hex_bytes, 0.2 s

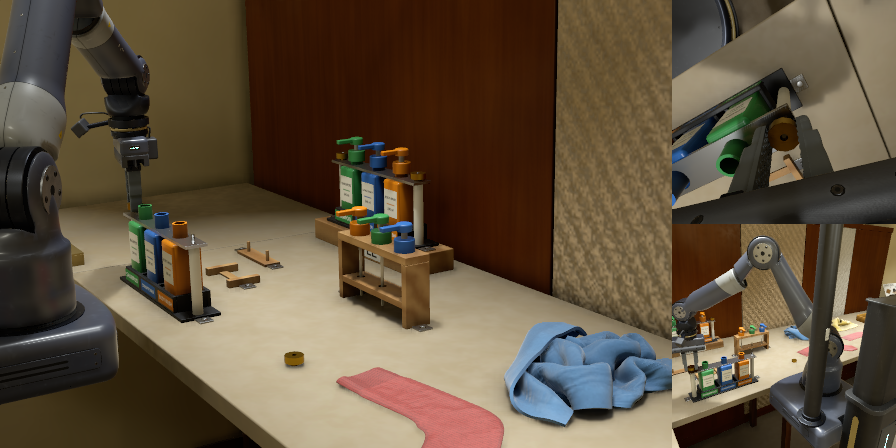R -367 409 1851, 0 100 0, -31 0 95, 25. Base. Camera 549, -1 24 97, 100 3 0

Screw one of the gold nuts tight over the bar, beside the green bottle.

8017FF804801805DA5FCA800800800
